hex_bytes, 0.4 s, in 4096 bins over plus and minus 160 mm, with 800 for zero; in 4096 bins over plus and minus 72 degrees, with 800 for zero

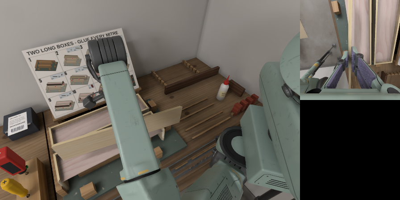R -90 430 317, 0 100 1, -35 -1 93, 7. Base. Camera 693, -1 71 70, 100 1 0

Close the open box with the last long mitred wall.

950772C3A8057FF73AFFF800800800
